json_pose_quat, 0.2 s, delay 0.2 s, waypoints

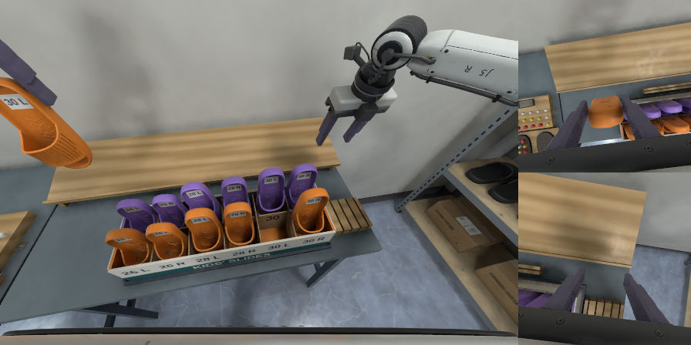R 568 -211 200, 25 5 -97, 18 -98 0, 73. L 451 403 387, 21 4 -98, 17 -99 -1, 63. Base. Head 0 50. Camera 147 0 552, 64 0 -77, 0 -100 0
{"right": {"position": [0.568, -0.211, 0.200], "rotation": [0.012, -0.988, -0.088, -0.128], "gripper": 0.073}, "left": {"position": [0.451, 0.403, 0.387], "rotation": [0.014, -0.991, -0.084, -0.106], "gripper": 0.063}, "base": [0.000, 0.000, 0.000], "head": [0.001, 0.873]}

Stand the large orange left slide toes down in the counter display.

{"right": {"position": [0.568, -0.211, 0.201], "rotation": [0.008, -0.988, -0.088, -0.127]}, "left": {"position": [0.435, 0.299, 0.386], "rotation": [0.006, -0.992, -0.085, -0.089], "gripper": 0.062}, "head": [0.002, 0.873]}
